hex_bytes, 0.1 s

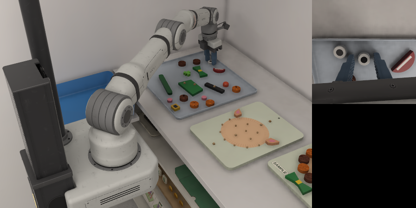R 221 948 1655, 9 99 5, 54 0 -84, 36. Base. Camera 1808, -2 58 81, 100 3 0

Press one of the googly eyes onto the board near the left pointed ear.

800800800800800800FF3800800800
